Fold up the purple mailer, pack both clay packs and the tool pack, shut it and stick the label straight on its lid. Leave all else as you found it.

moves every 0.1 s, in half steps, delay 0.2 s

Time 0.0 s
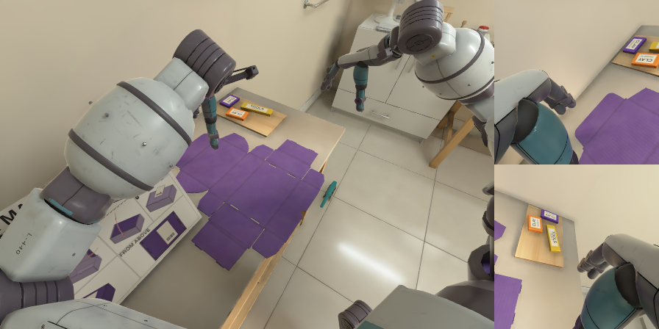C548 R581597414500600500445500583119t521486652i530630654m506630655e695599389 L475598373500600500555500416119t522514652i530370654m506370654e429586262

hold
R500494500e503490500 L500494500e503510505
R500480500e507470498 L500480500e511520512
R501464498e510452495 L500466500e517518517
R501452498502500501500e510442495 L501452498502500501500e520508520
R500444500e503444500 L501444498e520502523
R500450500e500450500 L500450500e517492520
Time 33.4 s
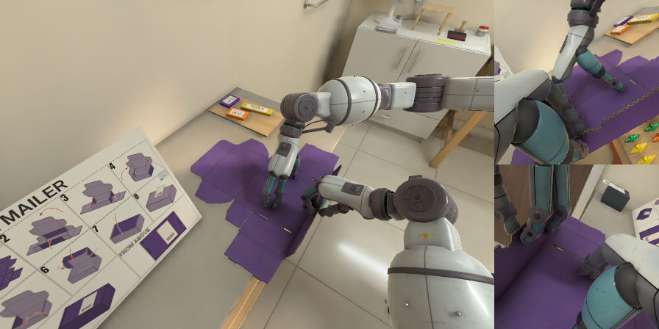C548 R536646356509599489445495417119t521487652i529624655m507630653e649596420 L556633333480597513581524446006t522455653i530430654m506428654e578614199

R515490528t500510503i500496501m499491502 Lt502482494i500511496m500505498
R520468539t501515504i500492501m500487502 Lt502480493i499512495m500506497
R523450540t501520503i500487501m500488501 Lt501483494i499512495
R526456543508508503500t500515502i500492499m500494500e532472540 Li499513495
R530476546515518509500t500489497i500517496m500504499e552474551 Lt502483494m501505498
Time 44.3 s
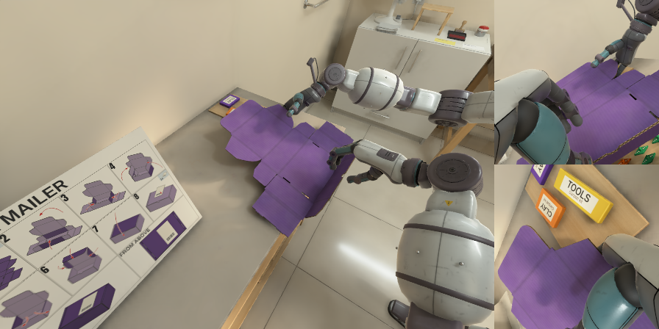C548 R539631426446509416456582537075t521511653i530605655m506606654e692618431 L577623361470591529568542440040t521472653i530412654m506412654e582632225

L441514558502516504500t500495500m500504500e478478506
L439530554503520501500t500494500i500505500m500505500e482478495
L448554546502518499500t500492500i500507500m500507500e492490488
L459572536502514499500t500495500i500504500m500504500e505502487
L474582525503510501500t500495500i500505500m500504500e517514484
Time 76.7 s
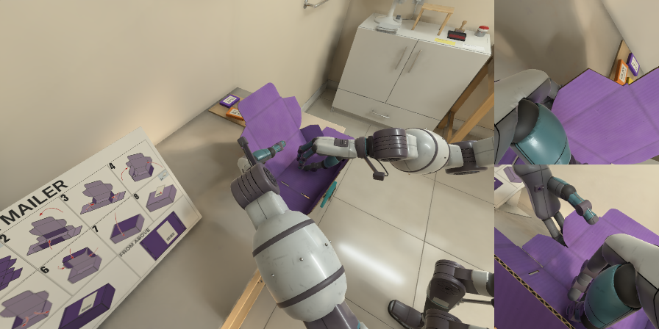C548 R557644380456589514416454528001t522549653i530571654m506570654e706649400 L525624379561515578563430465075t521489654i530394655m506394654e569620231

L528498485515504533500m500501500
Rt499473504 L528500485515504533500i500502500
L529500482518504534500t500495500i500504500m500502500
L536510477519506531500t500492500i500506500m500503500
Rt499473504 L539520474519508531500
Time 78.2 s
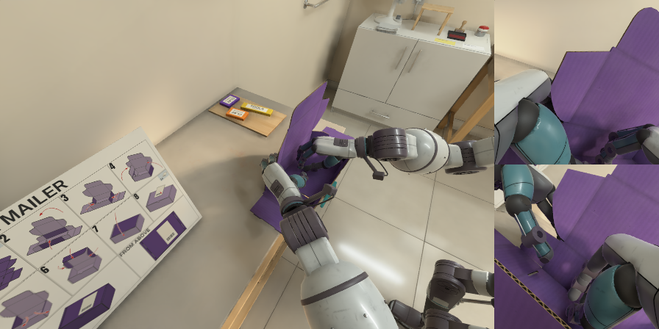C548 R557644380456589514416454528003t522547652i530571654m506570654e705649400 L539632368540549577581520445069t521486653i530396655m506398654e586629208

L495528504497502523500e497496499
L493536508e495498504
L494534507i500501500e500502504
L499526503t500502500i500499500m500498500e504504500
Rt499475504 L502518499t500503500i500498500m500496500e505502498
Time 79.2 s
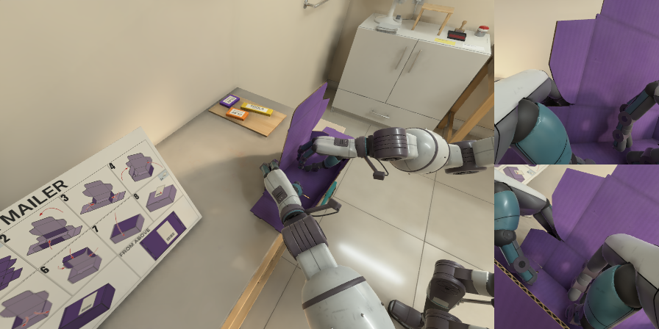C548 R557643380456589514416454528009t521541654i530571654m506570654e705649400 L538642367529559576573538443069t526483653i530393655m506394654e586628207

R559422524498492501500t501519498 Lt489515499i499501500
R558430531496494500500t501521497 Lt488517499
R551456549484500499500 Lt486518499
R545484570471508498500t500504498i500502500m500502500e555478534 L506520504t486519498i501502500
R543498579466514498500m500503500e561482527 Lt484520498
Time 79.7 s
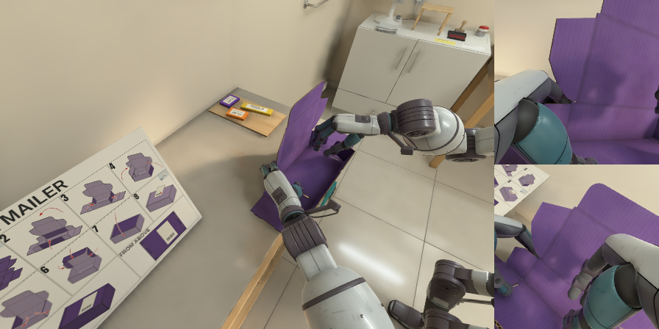C548 R569624385455589511414454524015t521537655i530572654m506572654e710642411 L538643367529558576574537443069t528483653i529393654m506394654e586628206

R542498582466514498500m500502500 Lt483521498
R541498580466514498500 Lt482521498
R538502577466514498500 Lt487516499i501502500
R521512570464510499500 Lt493506500i500504500m500502500
R502522558464506499500t500497500i500503500m500502500 Lt495501500i500505500
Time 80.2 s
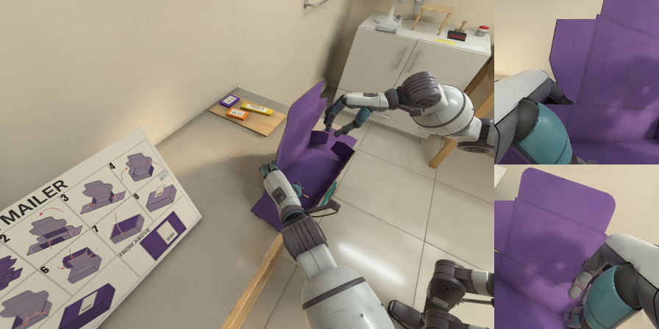C548 R581622404457589489418466545013t522541653i530574654m506575654e726637418 L538643367529558576574536444070t526484653i529394654m506394654e586628207

R491528552464504499500 Lt495503500i500503500
R486530551464504499500m500502500 Lt494502500i500506500m500504500
R488532550464504499500 Lm500504500
R489530547467502500500 Lt493504500i500505500
R492520530479502498500 Li500503500
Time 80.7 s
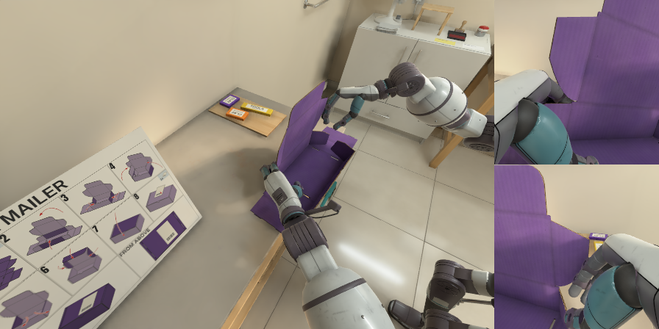C548 R582627418457582462420485558018t521539653i530577654m506577654e731636419 L538643367529558576574537443064t528481653i530396654m506397654e586628206

Lt493505500
R498502501500500500500
R500502500
Lt493506501
R498504505498500501500
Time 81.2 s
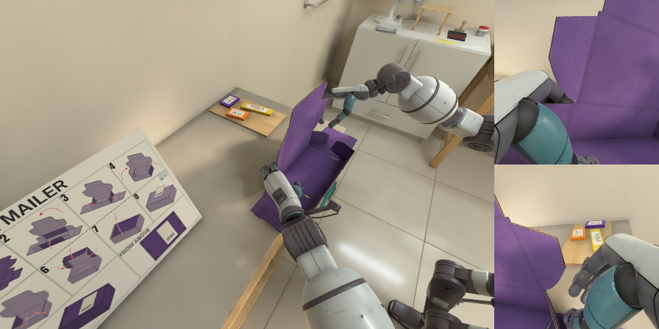C548 R581630424457575450421495561018t521538653i530577654m506577654e730636419 L538643367529558576574537443061t529481653i530398654m506399654e586628206

R494514520485502500500
R488528536471502500500t500499500i500501500m500501500 Li500502500
R480550538467502504500
R475562527470502507500
R483546512483502506500
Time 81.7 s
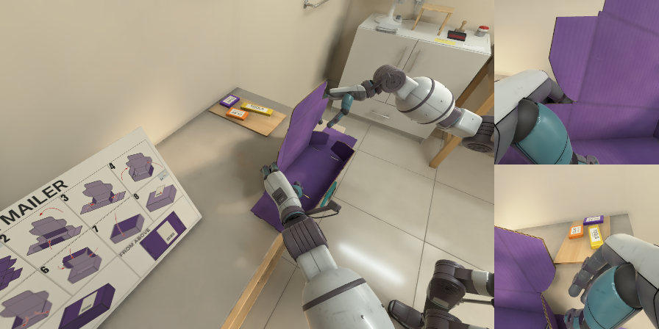C548 R580632426456571445421499562018t521538653i530577654m506577654e729637419 L538643367529558576574537443061t529480653i530398654m506399654e586628206

R493516503
hold
hold
R487504477497500503500 Lm500499500
R474504453494498507500 L507516506t492508500i500500501m500498500
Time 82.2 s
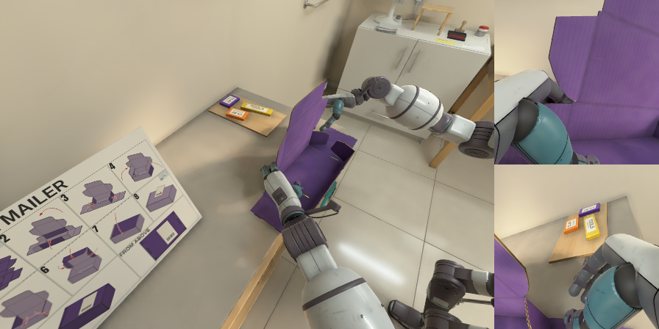C548 R576641430453559434422507562020t521538653i530578654m506578655e727640415 L538643367529558576574537443061t529480653i530398654m506399654e586628206

R469506442490500511500 L507516506498498501500t492510500i500497500m500495500
R469504442484502514500 L507516506t492511500i500495500m500494500
R468506444481502515500 Lt492512500
R462506447479500516500 Lt490515500i500497500
R461508448479500516500t501500501 Lt489517500i501499500
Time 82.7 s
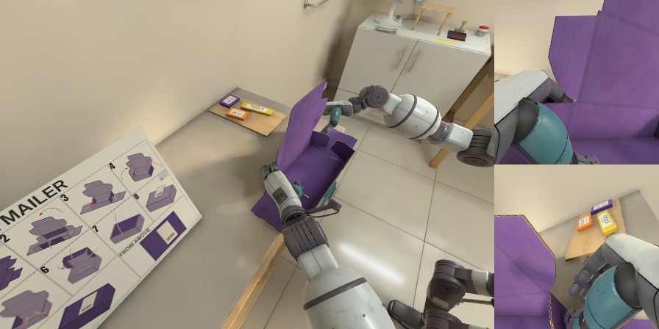C548 R570641419449550430421505561020t521538653i530578654m506578655e724646407 L539644367529559575574536443065t529480653i529394654m506395654e587628207

R463506449482502515500 Lt487519499
R477506469489502509500 Lt486521499
R491504491t501501500 Lt484522498
Lt483524498i501501501
L508518503t482524497
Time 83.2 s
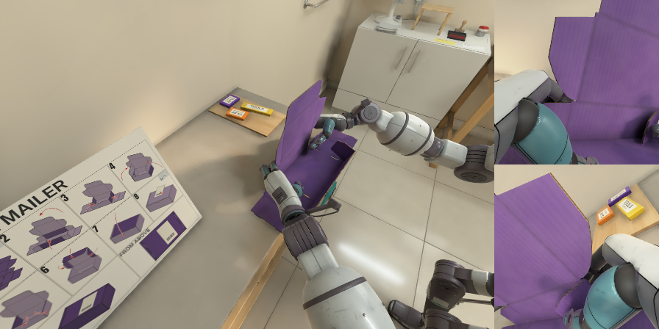C548 R561641406443531424421505561020t521537654i530578654m506578655e718653395 L539643367529559576574536443069t528482653i530391654m506393654e586629207

Lt481524497
R502500505501500497500t500499500i500501500m500502500 Lt479524496
R522498534509500491500t500497500i500503500m500503500 Lt490510500m500501500
R545496565519500485500 Lt493500500i500503500m500503500
R560494569526498479500t500498499 Lt494493500i500508500m500505500
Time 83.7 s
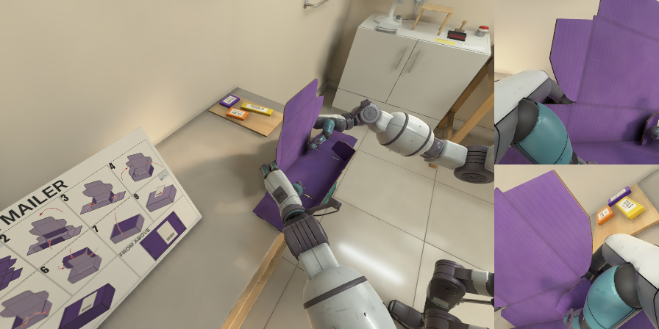C548 R562641406443531424421505561021t522537654i530578654m506578655e718653396 L539643368530558576575535444073t527486653i530392655m506393654e587629207

R568492552528496480500 Lt494492499i499509499m500505499
R576492527525494488500t500500499 Li500509499m500506499
R581492505522490501500t500499500i500502500m500502500 Li500507500m500507500
R579492486519484513500t500497500i500503500m500504500 Lt492500500i500505500m500506500
R572490476517478523500m500503500 Lm500504500
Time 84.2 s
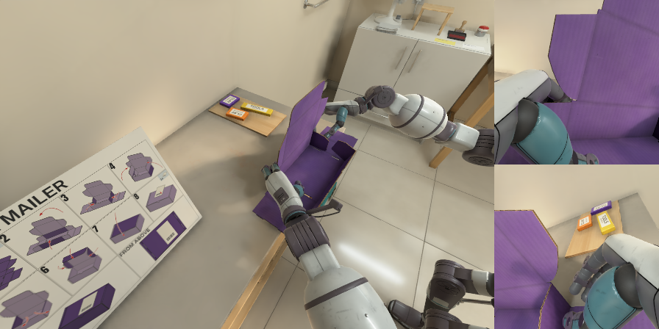C548 R579640420451555432420503560026t522534653i530581654m506581655e732644409 L539644367530559575574535443057t529477653i530399654m506399654e587629207

R571490472516476526500 Lt492503500i500503500m500502500
R571490472515476528500 Lt492504500
R570490470515476528500e560506464 Li500502500
R569492473514476526500t500498500i500502500m500502500 Lt492505500m500499500
R563496478515478528500t500497500i500504500m500503500 Li500501500
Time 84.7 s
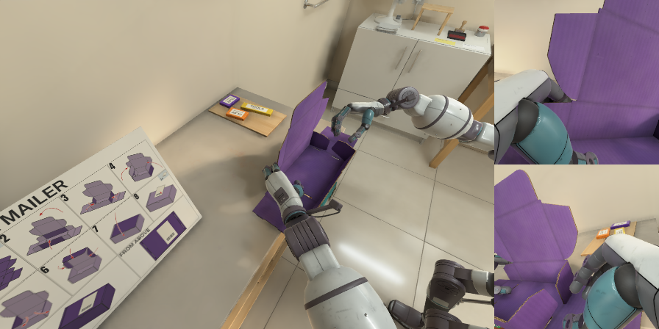C548 R599637414451558434413477544032t521531653i530584654m506584655e754641407 L539644368529558576574536444053t529476653i530401655m506405654e587629207

R555502486517480527500i500503500m500503500
R542512501520482528500
R529520515521486528500
R523526522524488529500 Lt492505501
R523526522524490529500t500498500i500502500m500502500
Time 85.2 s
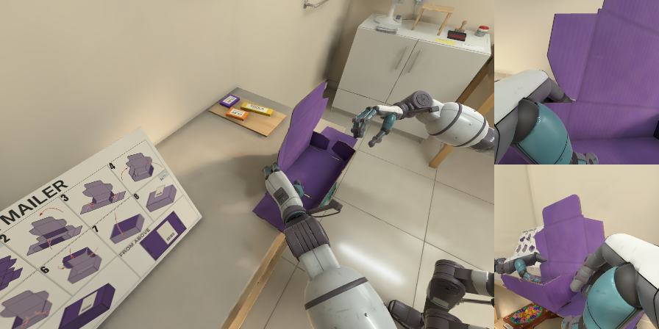C548 R616636409449557436417449521038t521529653i530587654m506587655e764645395 L539644368529558576574536444054t529476653i529400655m506405654e587629207

R525526521524490529500t500497500i500503500m500503500
R525526521523490527500i500503500
R524526524523490527500
R524526524524490529500
R523526522524490529500
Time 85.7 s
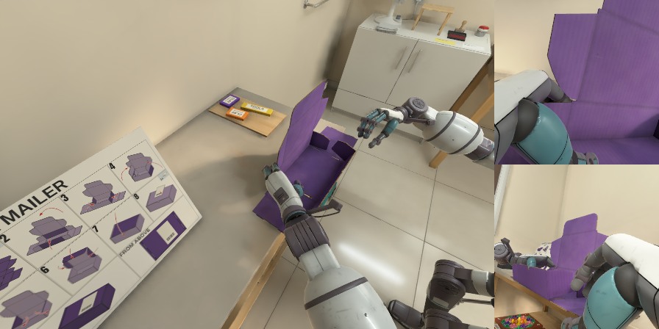C548 R622643415439556444432426500043t521526653i530590654m506590655e760651385 L539644368529559576574536444053t529476653i529400655m506405654e587629207

R522528523523490527500t500498500i500501500m500502500
R514538526521494526500t500497500i500502500m500503500
R504550529513500525500m500502500 Lt492506500
R485572533503508521500
R469582534495514518500
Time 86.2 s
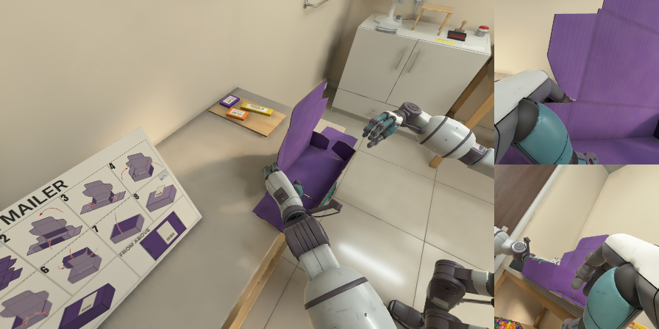C548 R628650422429550451454414478047t521524653i530592654m506592655e754655380 L539644368529559576574536444053t529476653i529400655m506405654e587629207

R474558521495512509500
R488522508
hold
R498502501500500500500
hold
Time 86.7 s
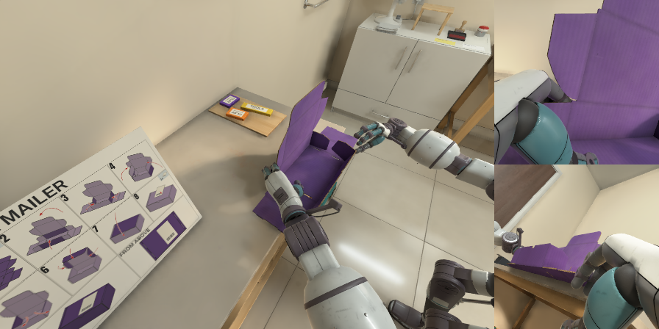C548 R624664428419540457464409481049t521523653i530593654m506593655e743660375 L539644368529559576574536444054t529477653i529400655m506405654e587629207

hold
R474502481498500501500
R453500464
R458474471501498497500e493502499
R478444490506496493500
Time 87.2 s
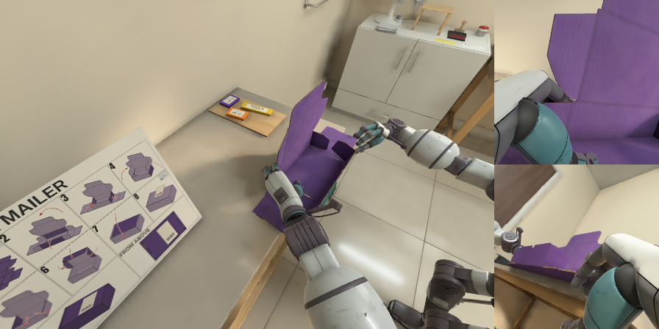C548 R623664428419540457464408481049t521523653i530593654m506593655e742660374 L539644368529559576574536444054t529477653i529400655m506405654e587629207

R489430501507492490500
R487430500508488488500
R480430496508482488500
R474432492508476490500
R470436487507474490500
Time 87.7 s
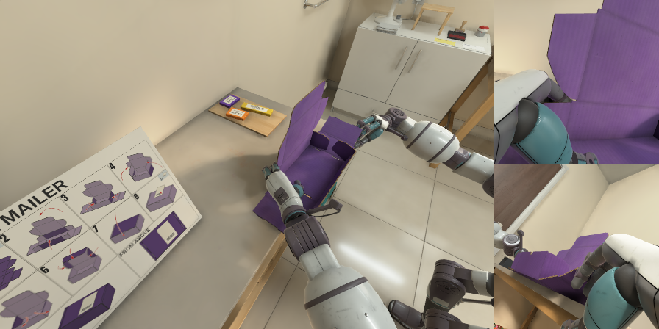C548 R615651423425547454460412475049t521523653i530593654m506592655e742658381 L539644368529559576574536444054t529477653i529400655m506405654e587629207

R464440484505474491500m501501499
R459446477506476493500
R455454470505478496500m500502500
R454462462503480497500
R452470458503484497500m500502501e451484527
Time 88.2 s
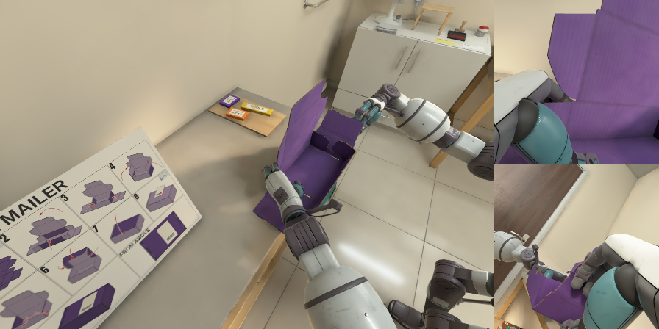C548 R607634418441557442460417460049t521523653i530593654m506592654e733650399 L539644368529559576574536444054t529477653i529400655m506405654e587629207

R451480454505488496500m500502501
R452488452505492496500
R454496446508498494500
R457502449514500492500
R475504470m500499500
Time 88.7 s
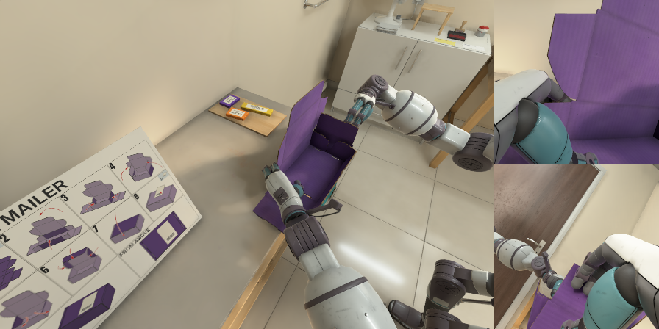C548 R595627406452561437463421452050t521523653i530592654m506594655e720647405 L539644368529559576574536444054t529477653i529400655m506405654e587629207

R491502489i500502501
R497504499500502500500
Ri500502500m499501500
hold
R497502499503500497500
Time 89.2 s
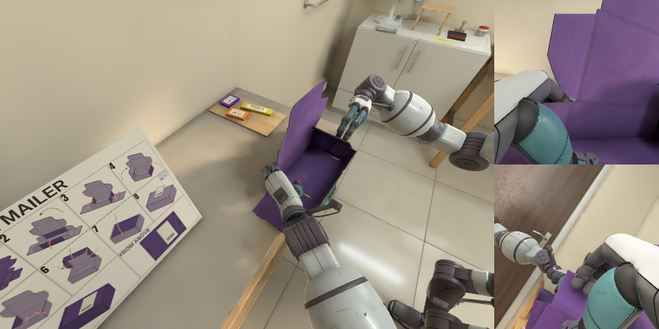C548 R590627399455566441460425447049t521523653i530592655m506593655e716647406 L539644368529559576574536443054t529477653i529400655m506405654e587629207

R490506493513500490500
R486510489523500483500m501500500
R485512487528502479500m501499500
R485512487528502479500i500499500
R488512488528500479500
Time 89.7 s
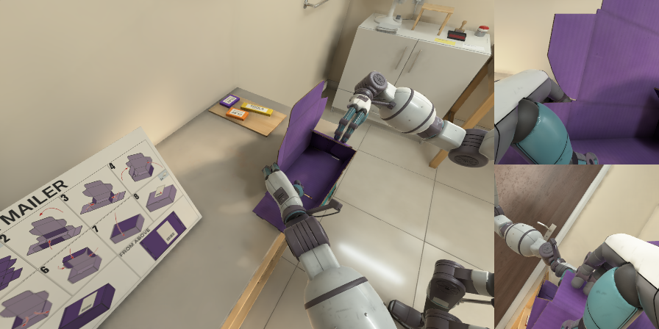C548 R589628398458572445456431443050t521523653i530594654m505594654e716644409 L539644368529559576574536444054t529477653i529400655m506405654e587629207

R489512490528500479500
R491512491529500478500t501503500i500499500
R491514491529500476500t501506500i500497500m499499501
R492518493529500476500
R493524494528500479500
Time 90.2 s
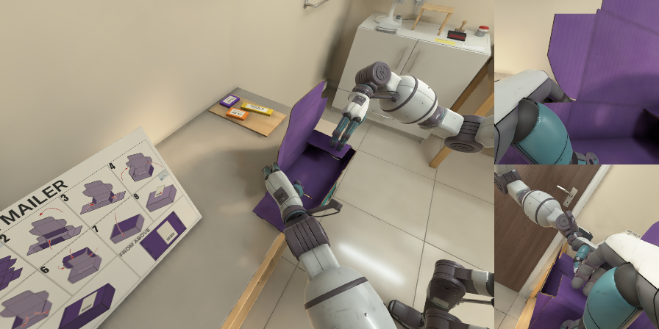C548 R586631396474590466445457428049t521523653i530593654m506592653e711635419 L539644368529559576574536444054t529477653i529400655m506405654e587629207

R495536498529500476500t500501500
R496550502528502474500t500503499i500496499m500498501
R500566509523502478500t500505500
R503582516518502481500t500505499i499495500m500497502
R505588524t500506499i499494500
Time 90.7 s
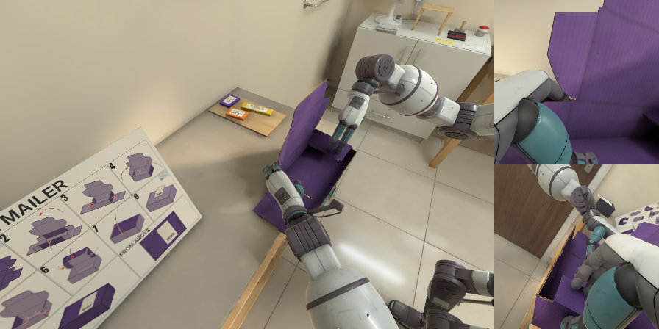C548 R586632394492599492440488421042t522528653i530591654m506591651e703627426 L540643367528558576574537444053t528475653i529400655m506405654e587629207

R491508509497500499500t500507498 L491512509499500498500
Rt500507499i499492500
Rt500508499i500493500m500496502
Rt500509498i500493499m500497500
Rt500511498i500491499m500495500
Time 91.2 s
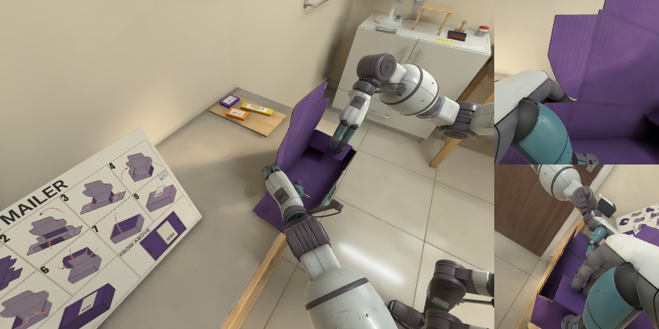C548 R586631394490599492441487420039t522530652i530589654m506589653e704627426 L539644368529558576575536444056t529479653i529400655m506404654e587629207

R497510503505502496500t500510498i500492499m500496500
R497500503506502493500t500504500i500497500m500499501 L499512503
R498490501507502490500t499496500i500502500m500503501 L501514502
R501480497507502490500t499493500i500504500m500504500 L501514502
R502478495506508493500t499492500i500505500m500504500 L501514502
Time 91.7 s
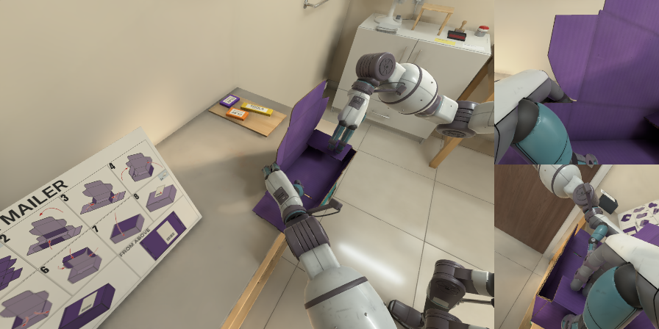C548 R586631394493600494440491421039t522530653i530589654m506589654e702626427 L539644368529558576575536444055t528478653i529401655m506404654e587629207

R505488491504522494500t500496500i500504500
R506496489502532495500
R506498489503536497500i499502500
R506498489503536497500
R504498489504536498500
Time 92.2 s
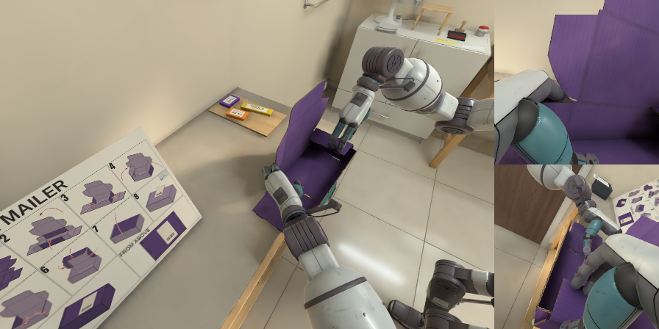C548 R587626393499600499428499430050t521523653i530594654m506593654e701624428 L539644368530558576575536444055t529478653i529400655m506404654e587629207

R502500490502536499500
R504502489500536500500i500500501
R504504489499536503500i501499500
R502504490501536502500i501498500m500500501
R502504490501536502500
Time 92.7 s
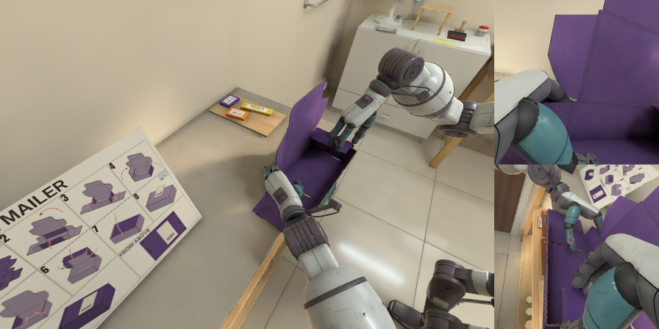C548 R589626390501600500409501459051t521523653i529595655m506593654e704627427 L539644368530558576575536444055t529478653i529400655m506404654e587629207

R501502488501536502500m499499501
R501504488501536502500
R499504489501536502500
R498504490501536502500m500499500
R498504490501536502500
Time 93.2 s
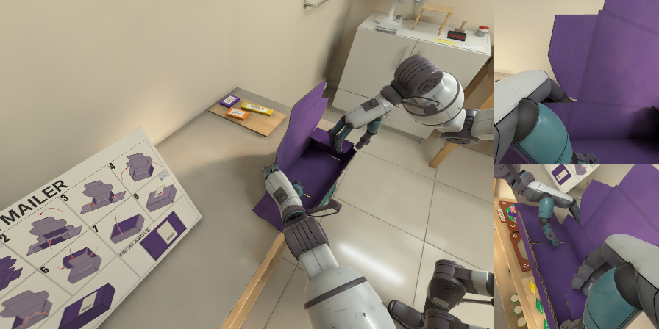C548 R589626387499600500400499493050t522523653i530593655m505594655e706632422 L539644368530558576575536444055t529478653i529400655m506404654e587629207

R498506490502536504500
R498506490502534505500m501499499
R498508490504530509500
R498510490507526516500
R499514489511524524500
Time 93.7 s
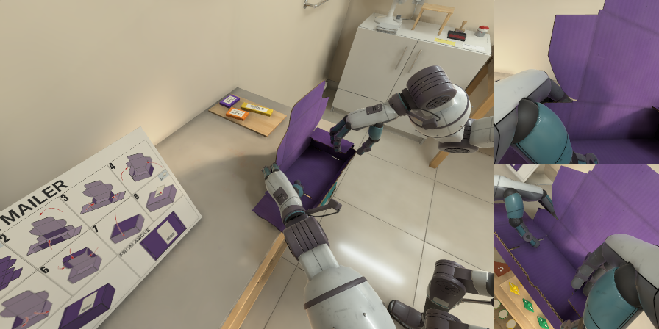C548 R589626384495600501404495526050t522523653i530593655m506593655e703638415 L539644368530558576575536444055t529478653i529400655m506404654e587629207

R500514491514522526500m500501500
R501512493513512523500
R502510499508498518500
R502508505506484513500m499501501
R503506512503470507500
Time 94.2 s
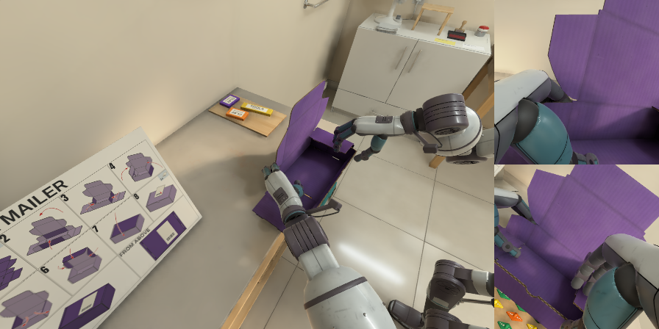C548 R588628382477596512414474544050t522523653i530593655m506593654e710645408 L539644368530558576575536444055t529478653i529400655m506404654e587629207

R504506514502464504500
R503506516499462503500
R501504517499462503500
R501502517498462501500
R501504517497462499500t499501501m501500500e538436559
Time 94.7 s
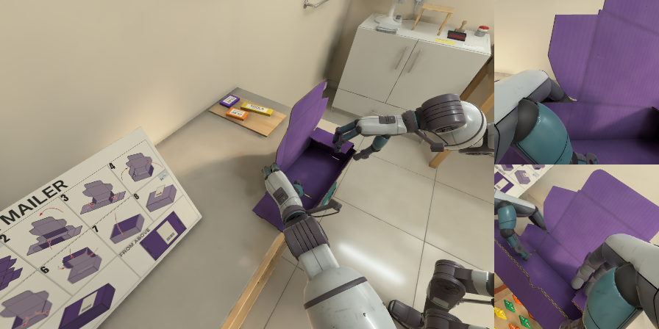C548 R589629384467594508408466521050t522523653i530593655m505593655e725638417 L539644368529558576575536444055t529478653i529400655m506404654e587629207

R499504518497462499500
R499502516498468501500t498501500
hold
hold
hold
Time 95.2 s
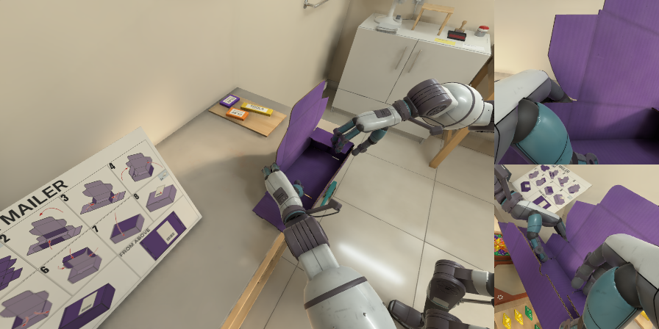C548 R589629387466594497406466490050t522523654i530593655m506594655e733624430 L539644368529558576575536444055t529478653i529400655m506404654e587629207

R500510504499504494500
R498520505501512488500
R497524503500520487500t499500500m500499500
R499522503500520487500
R506518508501502484500m499499500
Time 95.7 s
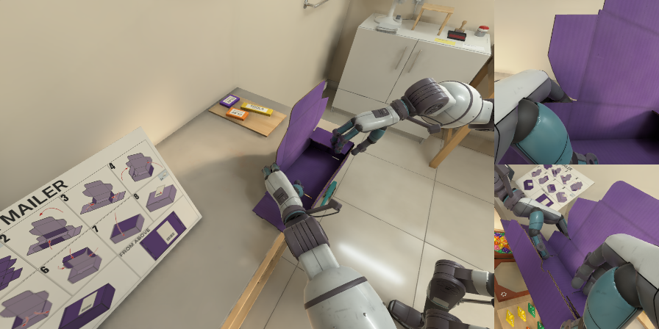C548 R590631388468595497406468491050t521523653i530593655m506593655e732624430 L539644368529558576575536444055t529478653i529400655m506404654e587629207

R512514517501480484500t501500500m498497500
R514514522500468487500m498494500
R513512523499466487500m498492500
R509512524499466487500m499489500
R505512524499466489500m499486499
